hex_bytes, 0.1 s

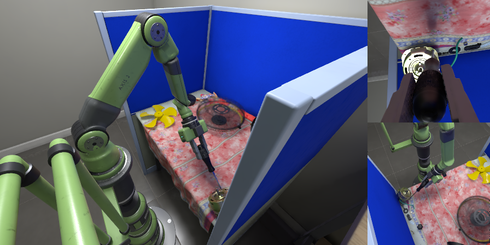R 80 510 384, 38 75 -54, 78 6 62, 31. Camera 646, 0 65 76, 100 0 0

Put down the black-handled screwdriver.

7FD80C8037DE80E94AC9D
